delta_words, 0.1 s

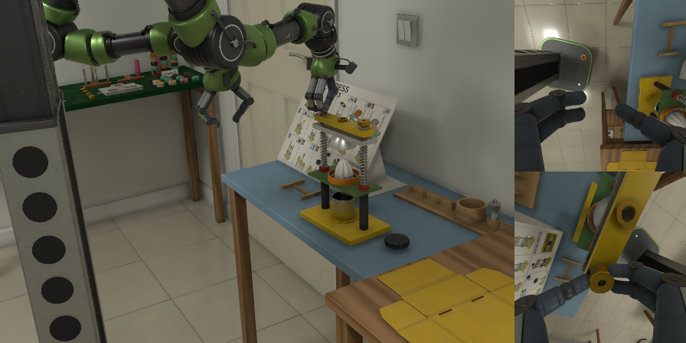R 135 448 1507, -8 99 -13, -49 -15 -86, 20, tips 0 -19 129, 12 17 130, -12 19 130. L -106 450 1460, 0 100 0, 93 0 36, 34, tips 0 27 130, 12 -25 131, -12 -25 131. Base. Camera 732, -2 37 93, 100 7 0

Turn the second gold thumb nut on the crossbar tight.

R left 1 near 1 ccw 4 close 1t500498500i500501500 L right 0 close 1t500500500i500500499m500500500 B500500500
